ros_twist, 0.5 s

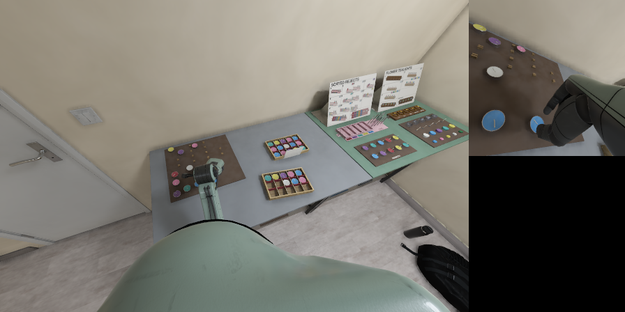R 545 -72 909, 2 -1 -100, 87 -49 2, 12, tips 19 34 148, 20 78 150, 8 53 89, -13 48 80. Base. Head -20 52. Camera 101 -26 1635, 58 -21 -79, -34 -94 0

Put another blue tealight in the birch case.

twist: {linear: {x: -0.003, y: 0.002, z: -0.041}, angular: {x: 0.00, y: 0.00, z: 0.02}}
gripper: {position: 0.013}
thumb: {thumb_x: 0.000, thumb_y: 0.000, thumb_z: 0.000}
index: {index_x: 0.000, index_y: 0.000, index_z: 0.000}
middle: {middle_x: 0.000, middle_y: 0.000, middle_z: 0.000}
ring: {ring_x: 0.000, ring_y: 0.000, ring_z: 0.000}
cmd_vel: {linear: {x: 0.000, y: 0.000}, angular: {z: 0.000}}
head: {pan: 0.00, tilt: 0.00}
